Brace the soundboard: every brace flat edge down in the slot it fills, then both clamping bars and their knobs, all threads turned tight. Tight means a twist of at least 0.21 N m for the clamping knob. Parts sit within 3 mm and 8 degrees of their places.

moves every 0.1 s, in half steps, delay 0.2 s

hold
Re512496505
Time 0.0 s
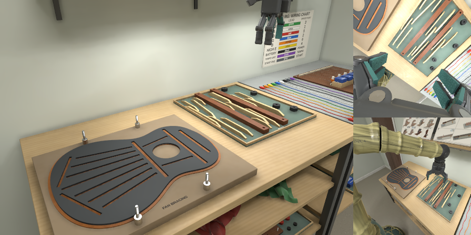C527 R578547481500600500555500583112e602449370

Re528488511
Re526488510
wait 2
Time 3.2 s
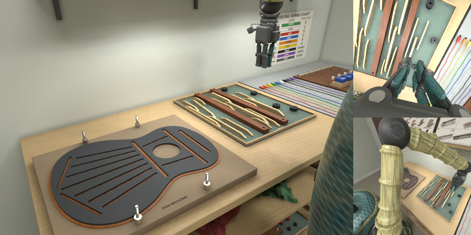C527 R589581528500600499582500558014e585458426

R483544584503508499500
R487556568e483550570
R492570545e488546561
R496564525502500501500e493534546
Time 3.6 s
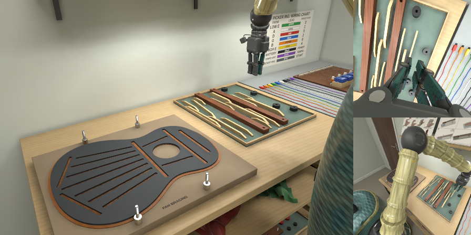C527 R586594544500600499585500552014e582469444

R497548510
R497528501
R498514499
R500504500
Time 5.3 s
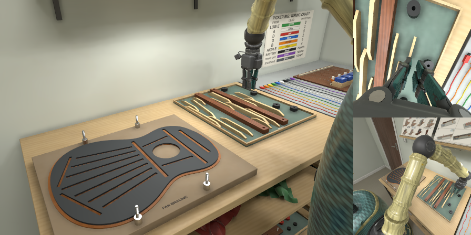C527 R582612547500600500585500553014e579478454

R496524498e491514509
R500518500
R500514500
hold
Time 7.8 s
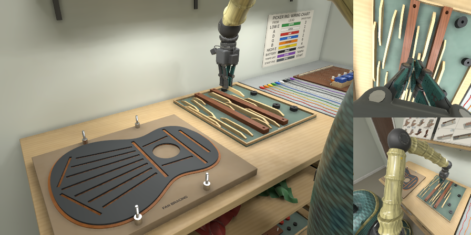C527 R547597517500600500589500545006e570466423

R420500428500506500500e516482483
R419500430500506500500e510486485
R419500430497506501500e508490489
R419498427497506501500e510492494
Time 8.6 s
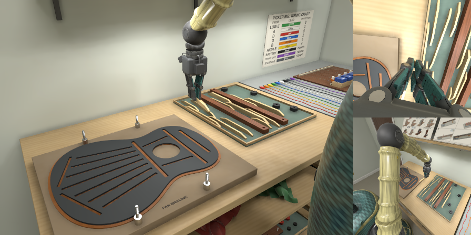C527 R512597485500600500593499536006e573462416

R419500430499506502500e495506509
R420500428497506501500e490510510
R419500430498506499500e482514504
R427500434500506500500e483514507
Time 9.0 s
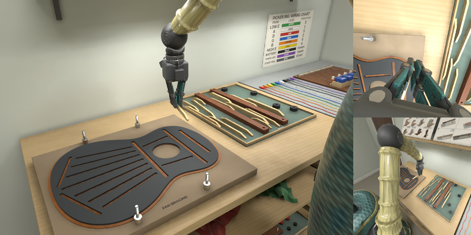C527 R494597470500600500595500532006e571463416

R455500458e492508507
R486500488499502502500
hold
R502500501
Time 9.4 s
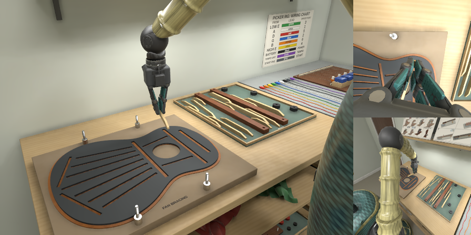C527 R483597460501600500596499529006e568465416

R495500493
R465500468500502500500e492508507
R435500443500504500500e481518510
R420500433500506500500e470524502
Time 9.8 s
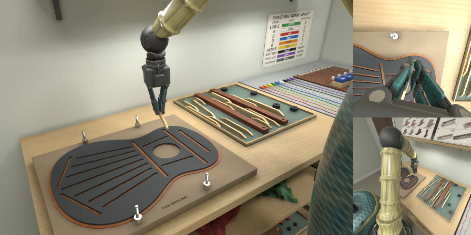C527 R482597459500600500596500528006e568465417

R419500427500506500500e469528511
R420500428500506500500e470532518
R421500431499506502500e466536516
R419500430499506502500e466540521
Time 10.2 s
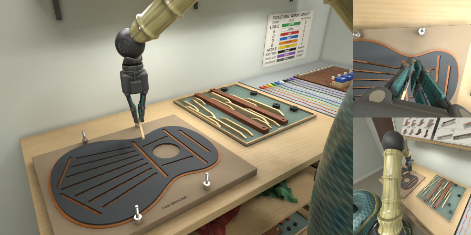C527 R463597442501600500597499524006e560472419

R419500427499506502500e460544515
R420502428499506502500e457550513
R421502426499506502500e457556518
R420502428499506502500e453566520
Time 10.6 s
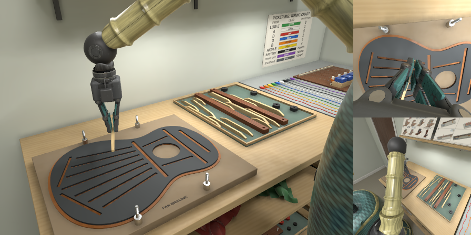C527 R445597427501600500598499519006e551482422

R419504430499506502500e449574518
R420512428501506503500e446582512
R426518431502506501500e444588504
R442526447e456578502
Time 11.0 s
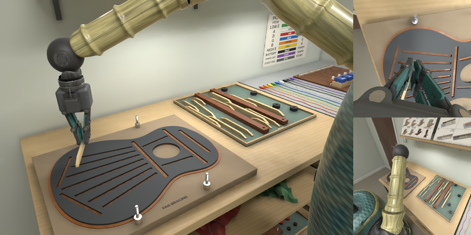C527 R430597413500600500599500515006e543494425

R462530466499502502500e469560504
R482524483e484534505
R494516494
hold
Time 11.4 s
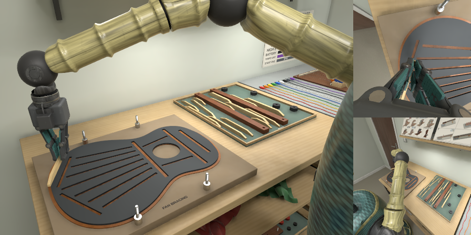C527 R418603403500600500599500512006e532512425

hold
hold
R500500500
hold
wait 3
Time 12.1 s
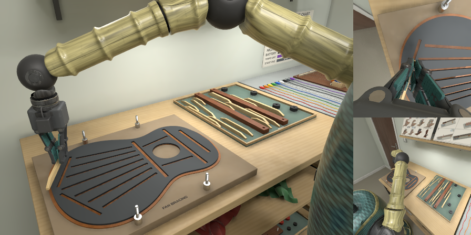C527 R418604403500600500599500512006e531513425

hold
R500472513
R499454531
R499482554
R496530563
R493554546e493536526
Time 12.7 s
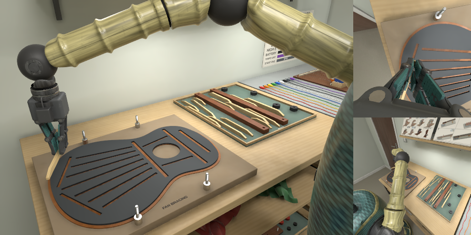C527 R418599409500600500599500512006e533511427

R497552519e492530514
R501534503e495516504
R503518499
R500506500
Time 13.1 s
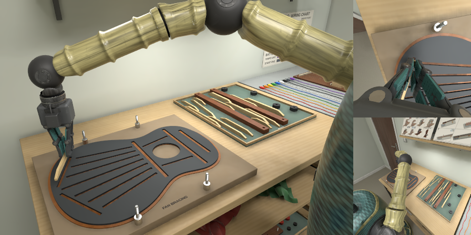C527 R417609415500600500599500512006e531518431

hold
hold
hold
hold
hold
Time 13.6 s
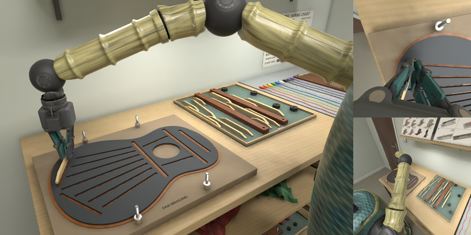C527 R417610415500600500599500512006e531518431

hold
R500508500
R500516500
R500514500
R500510500
R502508501
R502508501
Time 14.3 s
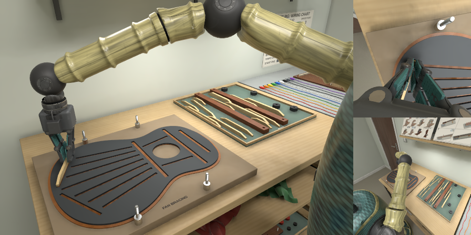C527 R417613415500600500599500512006e531519431

R500504500
hold
hold
hold
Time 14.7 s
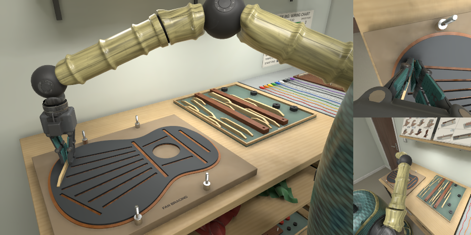C527 R417614415500600500599500512006e531520431

R500500500500500500510
hold
hold
hold
hold
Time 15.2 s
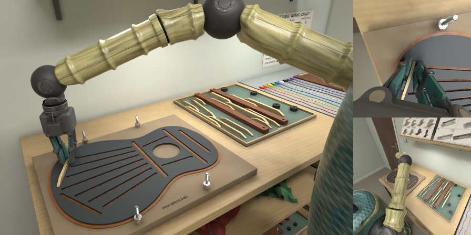C527 R417614415500600500599500512016e531520431

hold
R501482498
R504462502
R511446513500498500500e518472512
R523440526500496500500e528464524
R539450550500494500500e542456540
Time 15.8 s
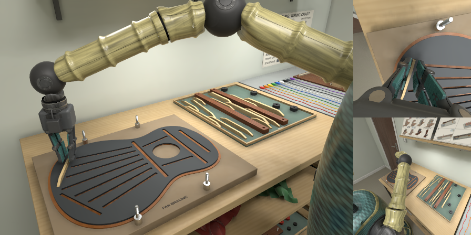C527 R417609416500600500599500512016e533516432

R557462571500492500500e555454559
R567478583498492499500e561462569
R568488586498492499500e562470567
R567496583501490498500e561476564
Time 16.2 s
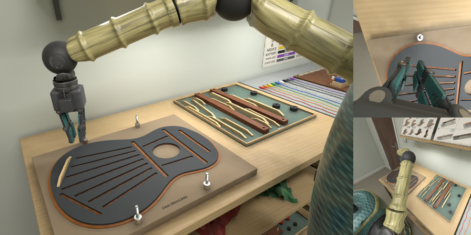C527 R427599428499600500599501517016e544506443

R567498583501490498500e561482564
R569498584501490498500e562484562
R570500585499490497500
R569500584498490499500
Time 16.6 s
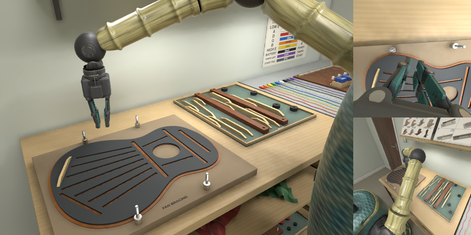C527 R442598447499600500597501524016e558501458

R567500583500490500500e566492555
R569498584501492498500e565496553
R569498584501492498500e565498548
R567500583500490500500e566500546
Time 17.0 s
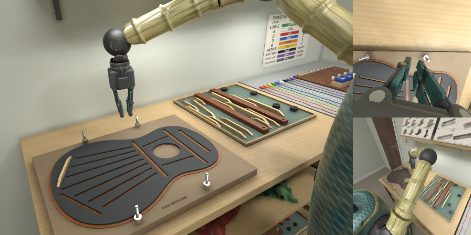C527 R458598466499600500595501532016e573499470

R569500584500490500500e566502546
R568500586501490498500e565504544
R569500584501490498500e562506540
R567500583500490500500e564508537
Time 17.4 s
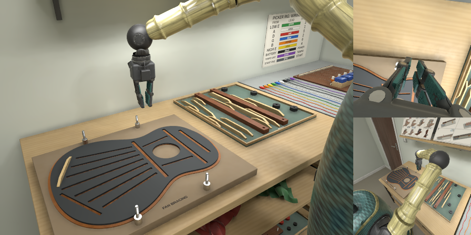C527 R473598484499600500592501538016e588499480

R567498583500490500500e564510534
R569500584501492498500e562512533
R569500584501492498500e560512532
R567504583500490500500e559516529
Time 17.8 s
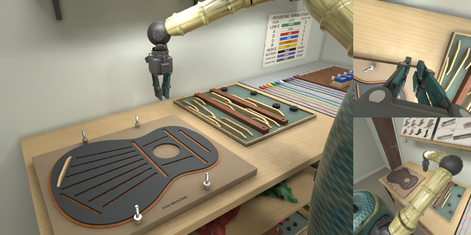C527 R488598503499600500589501545016e603502488

R567508583500490500500e556520527
R566520580501490498500e551524527
R560532575501492498500e543526525
R542542552e527528521
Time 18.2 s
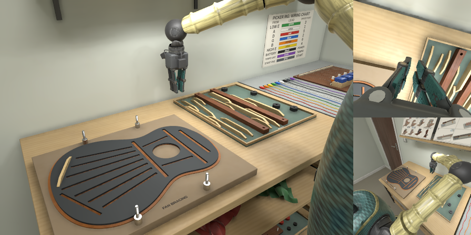C527 R501599519499600500586501551016e613505493

R523544528500498500500
R508530511
R503516504
hold
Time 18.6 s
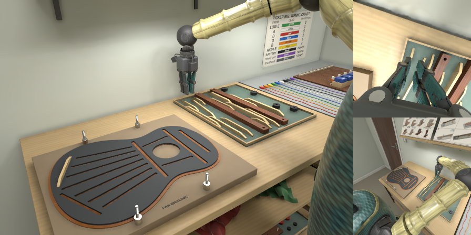C527 R511609532500600499584501554016e620511499

hold
hold
hold
hold
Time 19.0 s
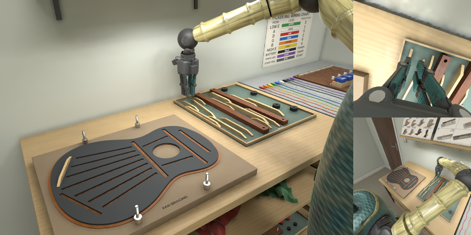C527 R511610532500600500584500554016e620511499

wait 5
R498498499
hold
R499500497
hold
R498502499
R489518494
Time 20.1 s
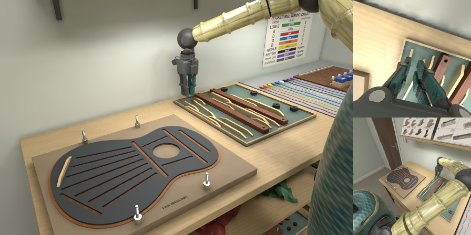C527 R511610532500600500584500554016e619511499

R482536491
R486536492
R495526497
R501518498
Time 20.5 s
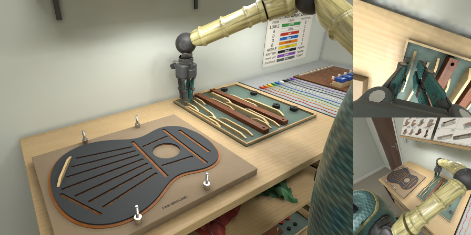C527 R508616531500600500584500554016e616513499

R501514498
hold
hold
R500498500500500500484
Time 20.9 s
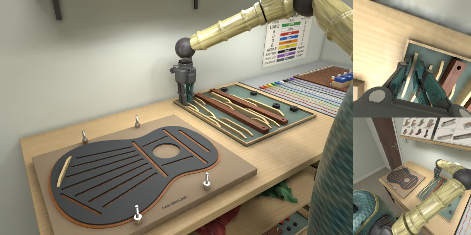C527 R509619531500600500584500554016e615514499

hold
hold
hold
hold
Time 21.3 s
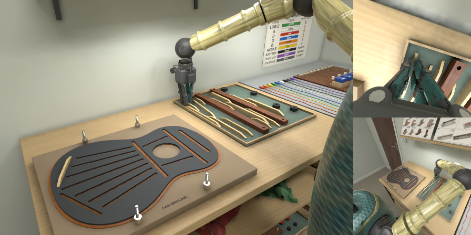C527 R509619531500600500584500554006e615515499

hold
R498476499e507496499
R499452497e512484495
R497434489e508472489
R489430474501498498500e504466484
R475434448501494498500e492464480
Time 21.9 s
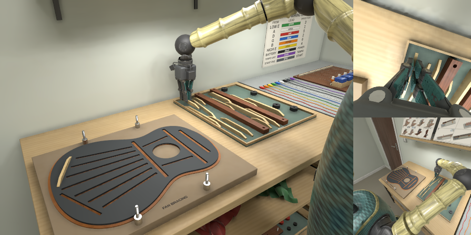C527 R509612531500600500584500554006e617511498

R463446424500492500500e481464476
R455464410500492500500e470468475
R452482402498492499500e463476476
R451492401498492499500e459480476
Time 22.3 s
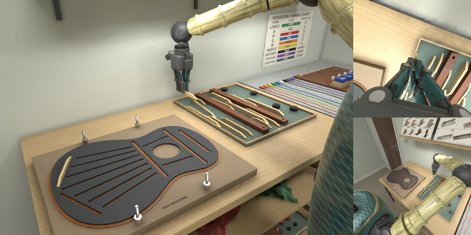C527 R502599518500600501581500558006e613503493

R452496399500492500500e456484476
R452498399500490500500e454484476
R452498399499490502500e453486473
R452498399497492501500e452488472
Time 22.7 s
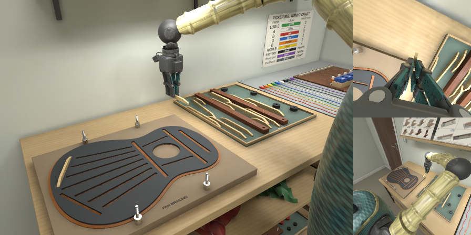C527 R492598496500600501578499563006e603499487

R453498400498492499500e448490470
R453498400500492500500e445490466
R452500399500490500500e445492464
R452498399499490502500e445494464
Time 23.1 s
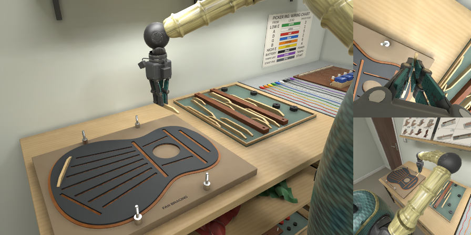C527 R481597474500600500573500568006e592496480

R453498400499492502500e444494461
R453500400500492500500e443496458
R452500399500492500500e439500456
R452500399497492501500e440500455
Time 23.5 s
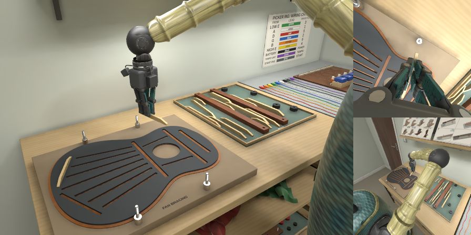C527 R470597452500600500568500573006e579495471

R452498402499490502500e442500451
R452496402500490500500e443504449
R452498399500492500500e442506447
R452498399499492502500e443508445
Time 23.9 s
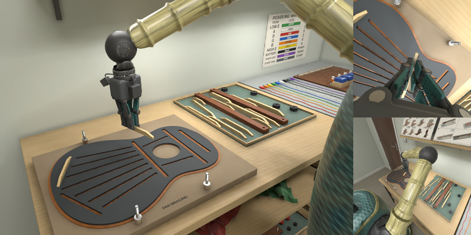C527 R460597430500600500563500578006e565495460

R453498400499492502500e444510443
R453498400499492502500e445512441
R452500399499490502500e444514439
R453506400500490500500e443518436
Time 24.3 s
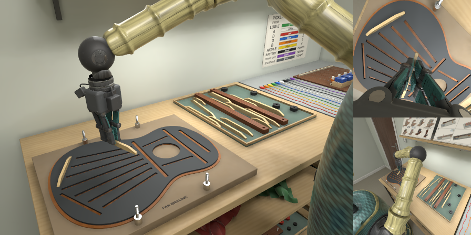C527 R449596407500600500558500581006e553497447

R453510400500492500500e444524434
R455526406499492502500e446530435
R459540415499492502500e449536439
R471548439e461536459
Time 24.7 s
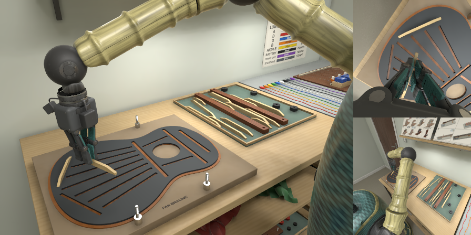C527 R439598385501600500552500585006e540503432

R484548466e474530477
R494534490e488518493
R499518497
R500508500
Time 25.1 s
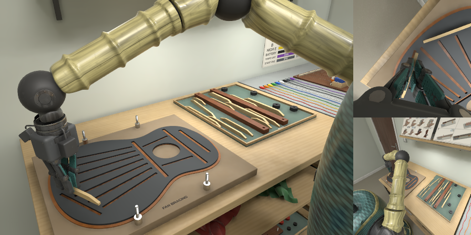C527 R433608374500600500550500587006e533509425

hold
hold
hold
hold
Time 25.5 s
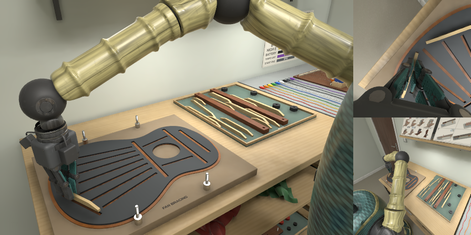C527 R433610374500600500550500587006e533510425

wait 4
R502500501
hold
hold
hold
R500508500
R502514501
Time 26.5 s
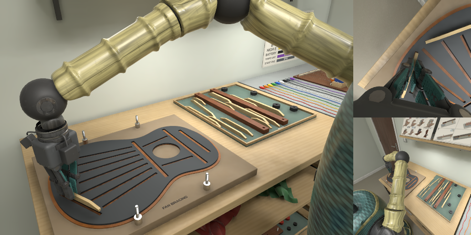C527 R433610374500600500550500587006e533510426

R502514501
R500510500
R500508500
R500508500
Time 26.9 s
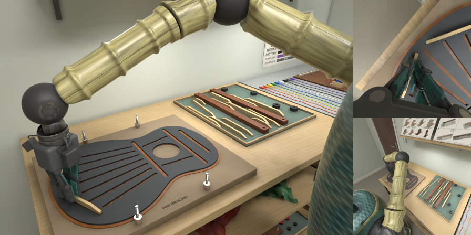C527 R433613374500600500550500587006e533511426

hold
hold
hold
R500500500500500500510
hold
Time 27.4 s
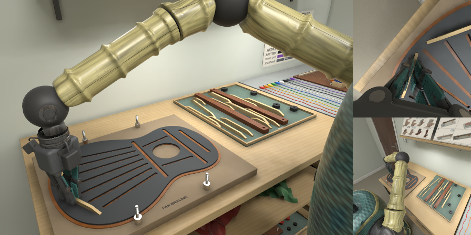C527 R433614374500600500550500587006e532511426

hold
hold
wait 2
R500482500
R505464503
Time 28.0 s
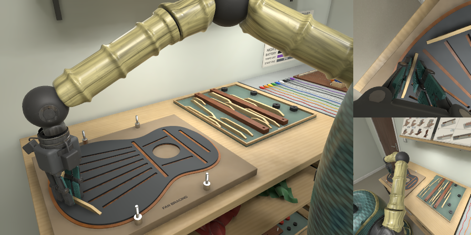C527 R433614374500600500550500587016e532511426

R523458517500502500500e524470522
R546466533500506500500e537462540
R568478552500508500500e553454553
R583486562500508500500e563452561
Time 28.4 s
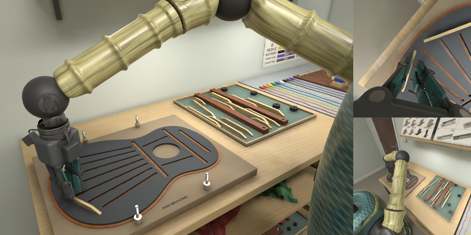C527 R436607377500600500551500586016e538505430

R588492565501508498500e566454563
R590496566499510497500e567458561
R590500566499510497500e571462558
R590500566501510498500e573466555
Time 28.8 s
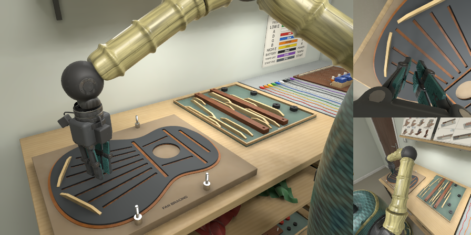C527 R452604388499600500556500583016e549496440

R590500566501510498500e574468553
R590500566499510497500e575470551
R589500568499510497500e578472549
R587500567501510498500e580476545
